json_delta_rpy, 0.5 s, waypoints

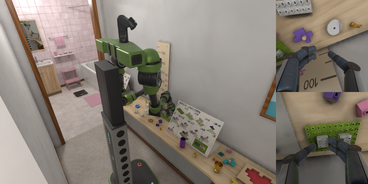R 494 18 903, 8 4 -100, -13 99 3, 33, tips 0 -25 144, 12 25 146, -12 25 147. L 469 293 972, 25 4 -97, 34 93 13, 31, tips 0 24 145, 12 -24 147, -12 -24 147. Base. Camera -403 -953 1893, 42 77 -47, 86 -50 -5

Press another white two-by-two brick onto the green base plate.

{"right": {"position": {"x": 2.4, "y": -24.3, "z": -1.3}, "rotation": {"roll": -2.7, "pitch": 4.7, "yaw": -0.1}, "grip": 0.29, "thumb": {"thumb_x": 0.0, "thumb_y": -3.0, "thumb_z": 1.0}, "index": {"index_x": 0.0, "index_y": 1.6, "index_z": 0.8}, "middle": {"middle_x": 0.0, "middle_y": 1.7, "middle_z": 0.0}}, "left": {"position": {"x": 0.0, "y": -0.1, "z": -0.2}, "rotation": {"roll": 0.1, "pitch": 0.0, "yaw": 0.0}, "grip": 0.25, "thumb": {"thumb_x": 0.0, "thumb_y": 0.3, "thumb_z": 0.1}, "index": {"index_x": 0.0, "index_y": -0.7, "index_z": 0.0}, "middle": {"middle_x": 0.0, "middle_y": -0.7, "middle_z": 0.0}}, "base": {"forward": 0.0, "left": -0.1, "turn_left": 0.0}}
